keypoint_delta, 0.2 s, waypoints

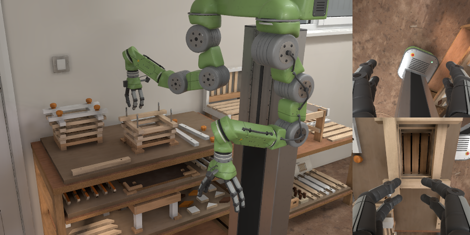R -208 532 1727, 2 100 3, 53 1 -85, 37, tips 19 -26 147, 18 27 146, -18 26 147, -18 -26 146. L 157 660 1059, 0 100 0, -78 0 63, 126, tips 18 74 147, 18 -74 147, -18 -74 147, -18 74 147. Base. Camera 770, 0 33 95, 100 -1 0

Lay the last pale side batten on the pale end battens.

R483498452496500501501499493t500499500i500500500m500501500r500500500 L500500500 B500500500
